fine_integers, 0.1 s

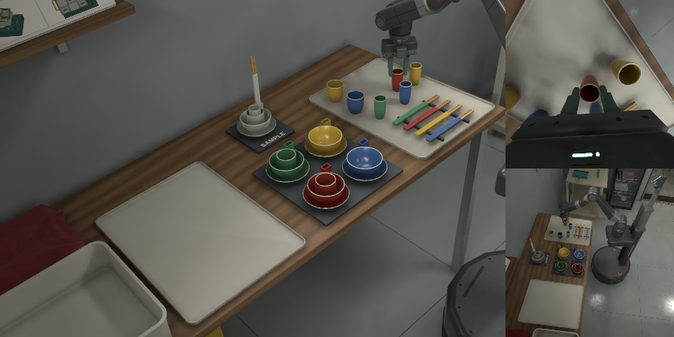R 641 -186 77, 0 -1 -100, -77 -64 0, 38. Base. Camera -182 1431 1155, 54 -56 -63, -77 -63 -11
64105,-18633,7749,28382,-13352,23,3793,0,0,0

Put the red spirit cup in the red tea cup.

64076,-18636,8552,28380,-13353,18,2799,5,-2,0
